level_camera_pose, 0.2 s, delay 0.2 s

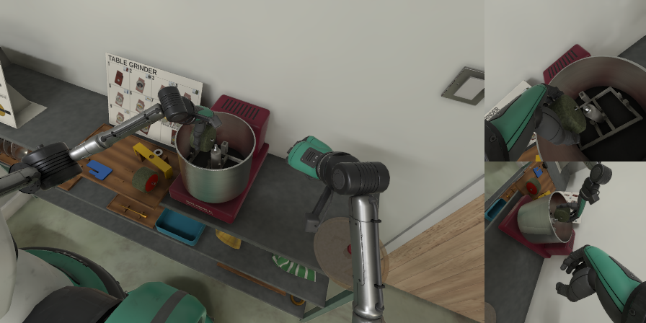R 191 474 363, 38 82 42, -75 1 67, 26, tips 15 26 124, 21 67 125, 4 67 125, -13 68 122, -27 70 109. L -73 582 554, 1 100 0, -40 0 -92, 77, tips 16 -2 125, 21 -94 126, 4 -94 126, -13 -94 122, -28 -93 107. Base. Camera 833, 6 78 62, 100 -8 0
R548618341538582542425501567026t500500500i500500500m500500500r500500500l500500500 L482646389501600500460500408077t500500500i500500500m500500500r500500500l500500500 B500500500

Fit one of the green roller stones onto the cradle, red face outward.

Ri501500500m500501500l500501500 L480656389498600502459501409062t501456493i500524500m500513499r501508501l500499500
